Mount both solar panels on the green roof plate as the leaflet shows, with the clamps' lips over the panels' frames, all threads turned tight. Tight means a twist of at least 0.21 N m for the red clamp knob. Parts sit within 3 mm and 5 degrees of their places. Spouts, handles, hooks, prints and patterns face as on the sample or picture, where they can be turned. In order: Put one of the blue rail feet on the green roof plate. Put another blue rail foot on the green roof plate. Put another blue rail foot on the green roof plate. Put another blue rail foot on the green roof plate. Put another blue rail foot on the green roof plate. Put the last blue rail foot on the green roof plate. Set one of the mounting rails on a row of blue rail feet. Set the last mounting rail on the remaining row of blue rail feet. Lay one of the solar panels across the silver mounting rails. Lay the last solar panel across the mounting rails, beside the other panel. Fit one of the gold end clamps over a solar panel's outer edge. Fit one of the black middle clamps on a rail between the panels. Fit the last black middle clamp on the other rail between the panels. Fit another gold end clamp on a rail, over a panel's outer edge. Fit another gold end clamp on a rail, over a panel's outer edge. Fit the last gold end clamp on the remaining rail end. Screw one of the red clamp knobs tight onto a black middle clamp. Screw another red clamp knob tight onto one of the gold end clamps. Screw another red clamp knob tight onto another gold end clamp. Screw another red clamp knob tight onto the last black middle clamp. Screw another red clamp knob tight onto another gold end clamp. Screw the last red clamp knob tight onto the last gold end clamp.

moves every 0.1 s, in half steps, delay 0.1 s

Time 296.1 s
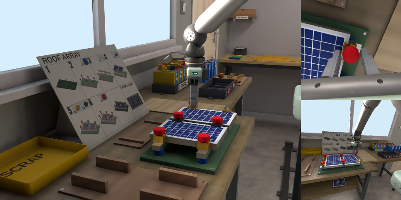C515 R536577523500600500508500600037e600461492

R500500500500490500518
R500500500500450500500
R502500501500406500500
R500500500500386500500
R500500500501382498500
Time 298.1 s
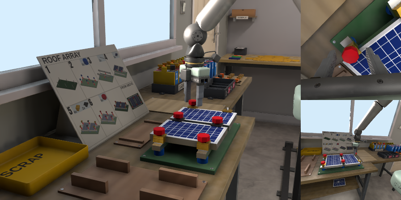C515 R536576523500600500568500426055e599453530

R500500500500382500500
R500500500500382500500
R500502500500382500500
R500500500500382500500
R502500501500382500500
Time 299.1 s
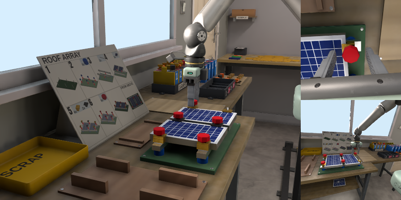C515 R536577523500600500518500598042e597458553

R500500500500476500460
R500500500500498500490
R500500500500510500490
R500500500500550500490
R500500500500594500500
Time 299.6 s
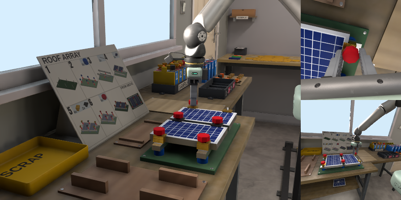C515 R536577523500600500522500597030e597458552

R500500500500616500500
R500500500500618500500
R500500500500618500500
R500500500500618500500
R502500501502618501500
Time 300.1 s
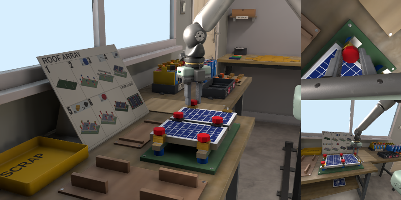C515 R536577523500600500597500523030e598455541

R502500501502618501500
R502500501500618500500
R502500501500618500500e502496467
R502500501502618501500
R502500501502618501500
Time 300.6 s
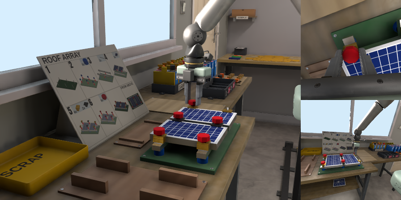C515 R536577523500600500554500416030e598453530

R502500501500618500500
R502500501500618500500
R502500501500618500500
R502500501500618500500
R502500499500618500500e502502467
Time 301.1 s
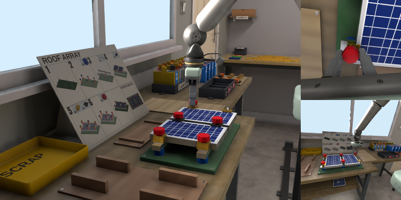C515 R536577523500600500458500409030e599453520

R502500499500618500500
R502500499500618500500
R502500499500618500500
R502500499500618500500
R502500499500618500500
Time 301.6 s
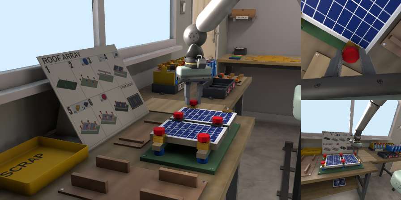C515 R536577523500600500400500499030e599455509

R501500498500618500500
R501500498500618500500
R501500498500618500500e499512462
R501500498500618500500
R500500500500618500500
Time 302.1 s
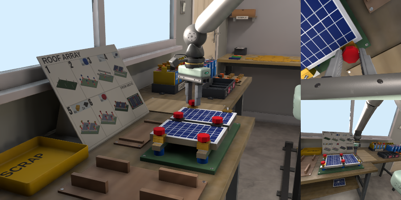C515 R536577523500600500456500590030e599459498

R500500500500610500500
R500500500500568500500
hold
hold
R500500500500500500500
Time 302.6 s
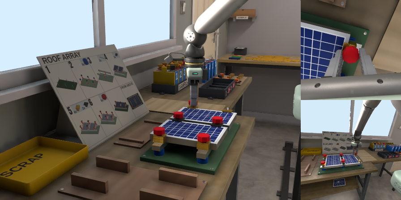C515 R536577523500600500507500600030e599461492

hold
R500500500500500500510
R500500500500500500507
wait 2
R500500500500492500518
R500500500500450500500
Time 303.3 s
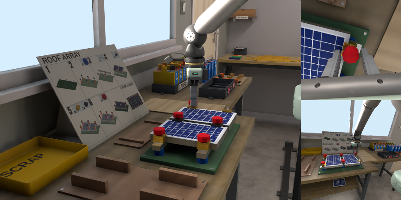C515 R536577523500600500505500600054e599461492

R500500500500406500500
R500500500500386500500
R500498500500382500500
R500498500500382500500
R500500500500382500500
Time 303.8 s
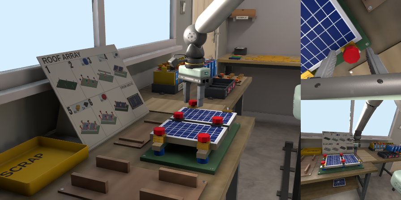C515 R536577523500600500424500565055e599457503

R500500500500382500500
R500500500501382498500e500488548
R500500500500382500500
R500500500498382499500
R500500500501382498500
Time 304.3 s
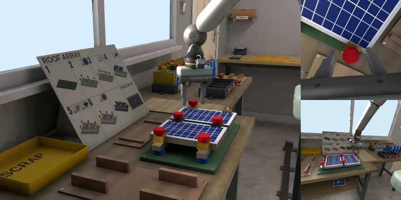C515 R536577523500600500408500460055e599454515

R500500500500382500500
R500500500500382500500
R500500500500382500500
R500500500500382500500
R502500501501384498500
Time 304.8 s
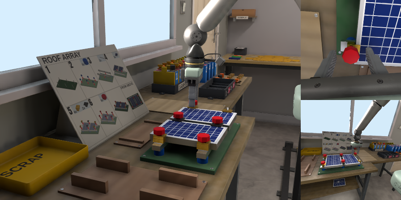C515 R536577523500600500496500400055e599453525

R500500500501382498500
R500500500500382500500
R499500502500382500500
R500500500500382500500
R500500500501382498500e499508546
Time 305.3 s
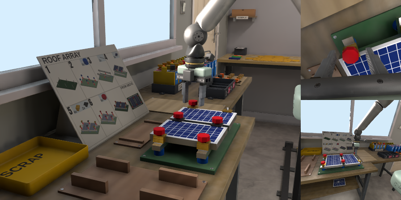C515 R536577523500600501588501453055e598453534

R500500500501382498500
R500500500498382499500
R501500498498384499500
R500500500500384500500
R500500500500382500500
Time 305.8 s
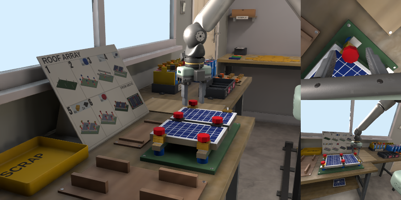C515 R536577523500600500581500559055e598456546

R500500500500382500500
R499502502500390500460
R500500500500432500460
R500500500500476500460
R500500500500496500490
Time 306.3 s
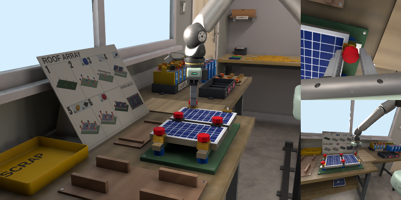C515 R536577523500600501507499600031e597459553

R500500500500510500490
R500500500500552500490
R500500500500594500500
R500500500500614500500
R500500500500618500500
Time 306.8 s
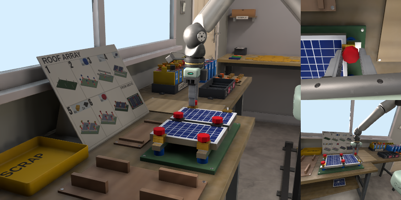C515 R536577523500600500552500585030e597456547

R500500500500618500500e502488465
R502500501500618500500
R502500501500618500500
R502500501502618501500
R502500501502618501500
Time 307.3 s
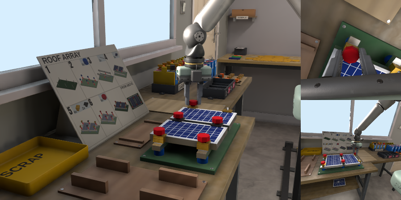C515 R536577523500600500600500490030e598454537

R502500501500618500500
R502500501500618500500
R502500501502620501500
R502500501502618501500
R502500501500618500500e502500467
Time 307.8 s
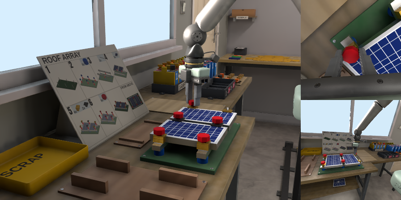C515 R536577523500600500534500406030e599453526

R502500501500618500500
R502500501500618500500
R502500501500618500500
R502500501500618500500
R502500499500618500500
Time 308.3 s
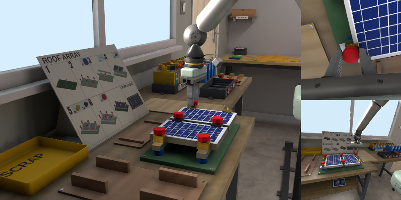C515 R536577523500600500430500429030e599454516

R502500499500618500500
R502500499500618500500e500508466
R502500501500618500500
R502500501500618500500
R502500501500618500500
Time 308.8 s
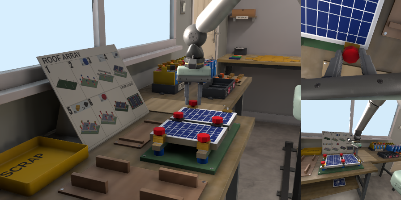C515 R536577523500600500410500543030e599456505

R501500498500618500500
R500500500500618500500
R500500500500618500500
R500500500500610500500
R500500500500570500500
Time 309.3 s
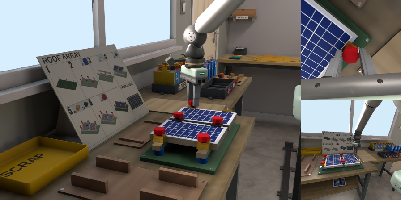C515 R536577523500600500486500599032e599461493

R500500500500528500500
hold
hold
R502502501500500500515
hold
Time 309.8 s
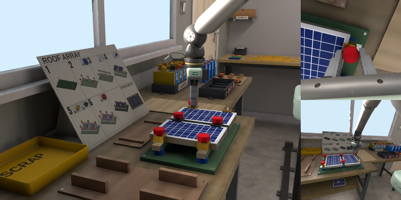C515 R536577523500600500507500600031e599462492

R500500500
hold
R500498500
R500488500
R499474502
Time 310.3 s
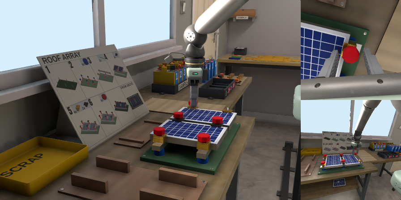C515 R536576523500600500507500600046e600461492

R493458508501498502500
R483452522501494509500
R462466549501488517500
R442490574500484527500
R429510589500480534500e469494580
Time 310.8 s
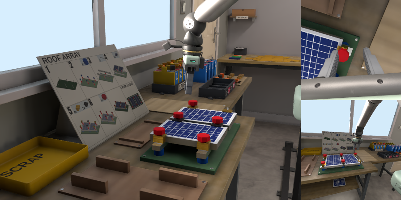C515 R528567533487599500499500600046e601457499

R425516596499478537500
R421520599497478539500
R424522598495478538500
R428522599495478538500
R431520602493478538500
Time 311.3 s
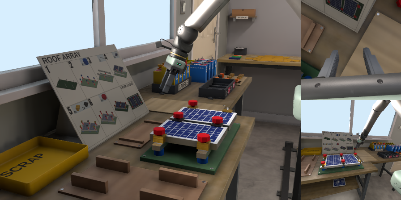C515 R505573562453587489476500597046e590460530

R433520603490476539500
R434520601488476538500
R437520598486478538500
R440520586488480534500
R447524563490484526500
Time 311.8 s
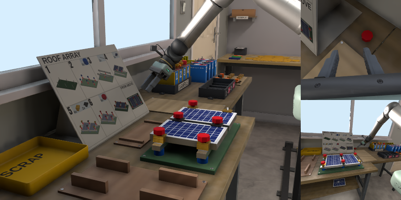C515 R489578585434569470458500591046e582478562

R454528534492490519500
R467524511495496509500
R482518499
R491508495
hold
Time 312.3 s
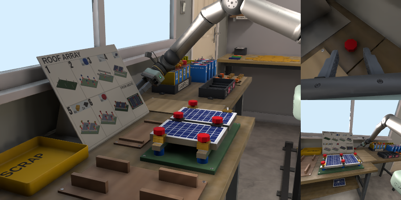C515 R481583589430562464454500589046e579490568

hold
hold
R493508496
R484516491
R475524486
R471526485
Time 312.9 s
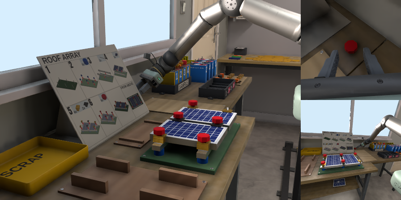C515 R479586588430562464454500589046e577493568

R471526485
R474520488
R485512493
R492506498
hold
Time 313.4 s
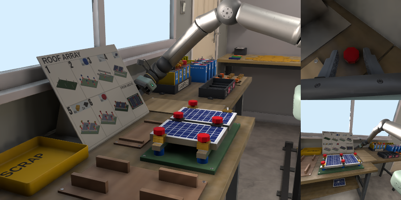C515 R473591585430562464454500589046e574499567

hold
R500500500500500500460
R500500500500500500460
R500500500500500500460
R502500501500500500490
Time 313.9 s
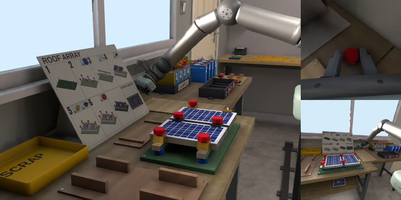C515 R473591585430562464454500589030e574499567

R500500500500500500490
R500500500500500500490
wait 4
R506488502
R511474505
R518454510
R526438512
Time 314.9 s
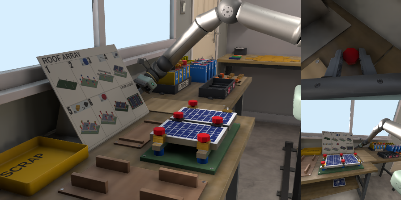C515 R474587585430562464454500589030e576494567

R534428512500496500500
R542430507500490500500
R560446489500472500500
R582466473500450500500
R604482461498430499500
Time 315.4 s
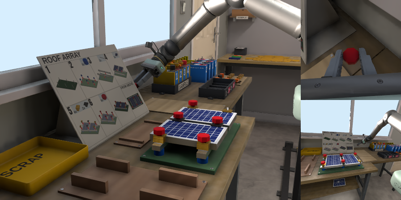C515 R487571586436562455442499581030e584481568

R620492451498418499500
R629496447499412498500
R631498448501410498500
R630498452500410500500
R627496453498410499500
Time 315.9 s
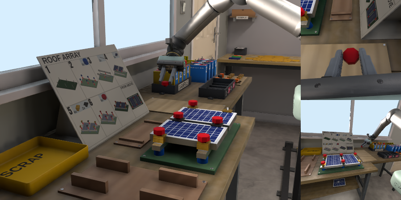C515 R521568573485562423402499518030e586480570

R615498445499412498500
R600498432501414498500
R576496415501416498500
R558496401501418498500
R547498395501420498500
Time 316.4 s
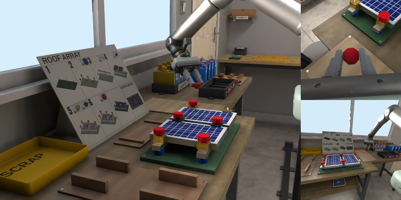C515 R548567555545562436418500443030e582475555

R543498394500420500500
R539498395500422500500
R536498396500422500500
R535496400500424500500
R531498405500428500500
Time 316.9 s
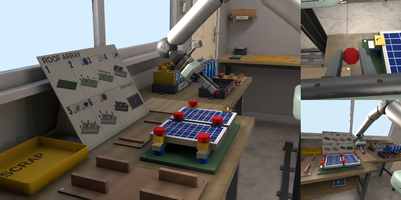C515 R559567527577562484479500402030e582469530

R526508422500440500500
R518518443500456500500
R507522469500476500500
R502518488
R501510498
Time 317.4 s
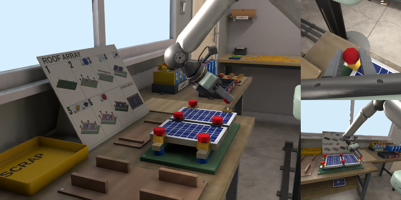C515 R565570511577562517521501402030e582470517

hold
R500500500500500500500
hold
R500502500
R500504500
R499508502
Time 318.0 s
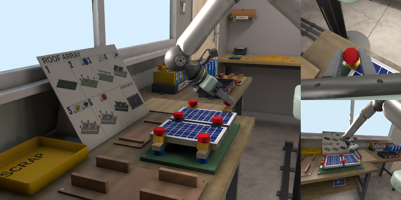C515 R565571511577562517521500402030e581471517

R499512502
R500514500
R500512500
R500508500500508500500
R502504499500548500500
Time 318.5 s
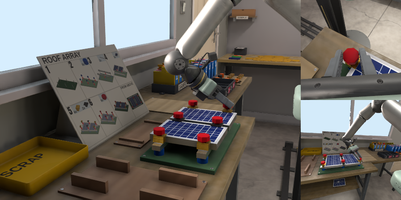C515 R564574511577562515519500402030e580472517

R503504497500594500500
R502504494500614500500e516478584
R499504496500608500512
R501504498501568498500
R500502500502524499500
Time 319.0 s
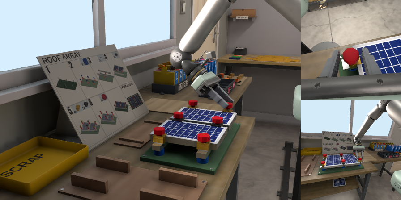C515 R565574511562561451439500421042e584467535

R498500499502504501500
R499498502501498502514
R503500505503480505500
R505502506505458510500
R506504508507432517500
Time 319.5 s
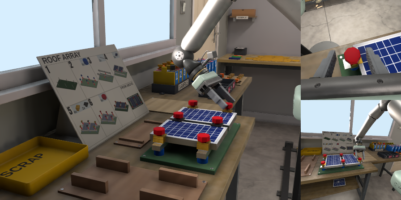C515 R565575511566565462450500413056e584467532

R506504514510414522500
R502504513507406525500
R498502512500404527500
R496502511496404528500
R493502508492404525500
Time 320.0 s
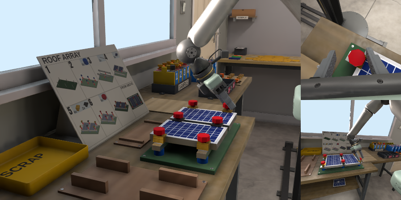C515 R565575515555581519534499406056e591460518

R492502506487404523500e548460487
R491502503483404520500e552458501
R492502500480404517500
R492502493478406512500
R494500494475406507500
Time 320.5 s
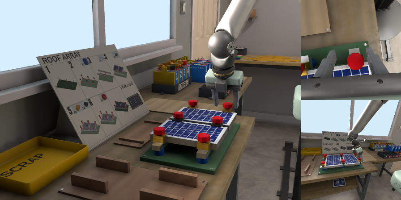C515 R563576515512593535595499470056e605449518

R496500493472406504500
R499500491471406498500
R501500490475404494500
R501500490476404490500
R503500490479408485500e497504572
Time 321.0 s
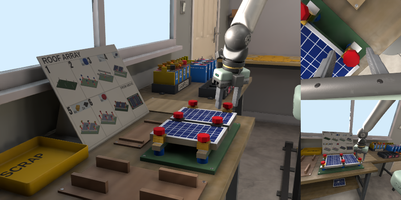C515 R563576512493599510582500557056e613444530

R504500495484424485500
R505500497489446488500
R503500497494472494500
R501500498
R500500500500498500500
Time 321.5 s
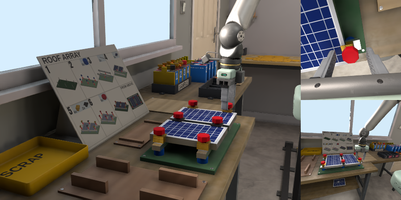C515 R563576511500600500552500586056e611446541

R500500500
R500500500500500500460
R500500500500500500460
R500500500500500500460
R500500500500500500490
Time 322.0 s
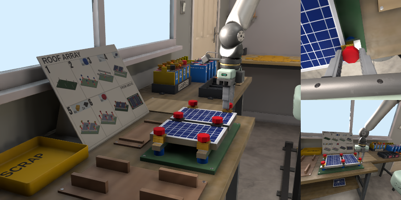C515 R563576511500600500551500586030e611446541

R500500500500508500490
R500500500500548500490
R500502500500590500500
R500502500500608500500
R500500500500612500500
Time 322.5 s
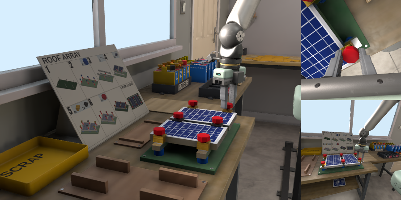C515 R563576511500600500589500546030e612445536

R500500500500612500500
R502502501500612500500
R502502501500612500500
R502502501500612500500
R502502501500610500500
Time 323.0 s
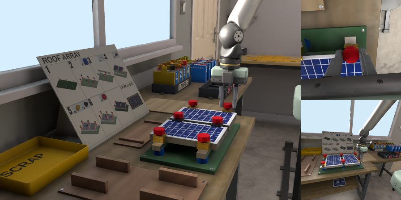C515 R563576511500600500583500444030e614444527

R502500501500610500500
R502500501500612500500
R502502501500612500500e502500480
R502502501501612498500
R502502501501612498500
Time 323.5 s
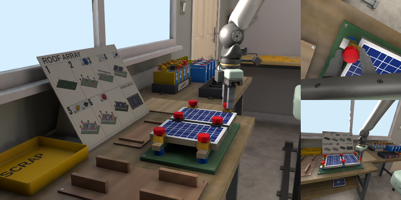C515 R563576511500600500482500402030e615444521

R502502501500612500500
R502500501500612500500
R502500501501610498500
R502502501501610498500
R502502501500612500500
